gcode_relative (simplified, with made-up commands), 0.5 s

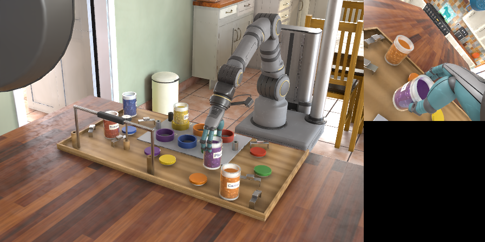R 559 -10 105, 0 -1 -100, 100 -6 0, 49, tips 12 7 105, 20 69 105, 5 69 105. Base. Camera 1581 474 705, -78 -46 -42, -51 86 2

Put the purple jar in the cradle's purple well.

G91 G1 X-46.0 Y-103.0 Z15.5 A0.1 B-0.2 C-11.2 S34.0
